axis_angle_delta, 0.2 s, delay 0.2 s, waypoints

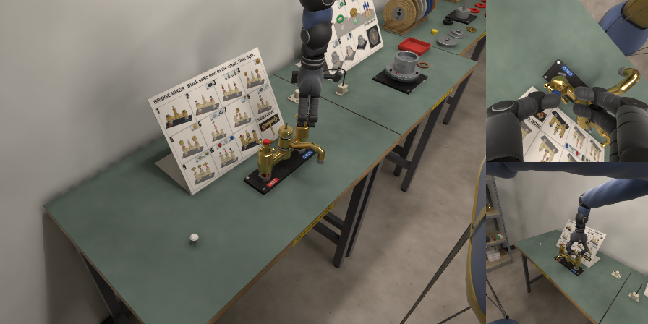R 585 -386 156, 1 0 -100, -41 91 0, 20, tips 0 -21 157, 15 21 160, -15 21 160. Camera 312 507 844, 34 -64 -69, -88 -47 0

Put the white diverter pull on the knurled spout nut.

position: 2.0 3.2 3.6; rotation: 0.46 0.43 -0.78 0.6; gripper: 3.5; thumb: 0.0 -0.8 0.2; index: 0.0 0.6 0.0; middle: 0.0 0.6 0.0
